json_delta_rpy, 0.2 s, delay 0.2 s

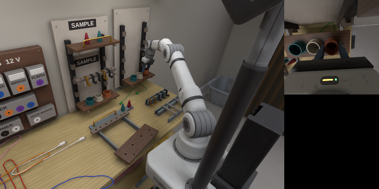R 744 -337 169, 19 1 -98, 8 -100 0, 45. Base. Camera -169 586 793, 59 -59 -55, -67 -74 8

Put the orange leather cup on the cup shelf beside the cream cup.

{"arm": {"position": {"x": 0.2, "y": 0.0, "z": -8.9}, "grip": 0.37}}
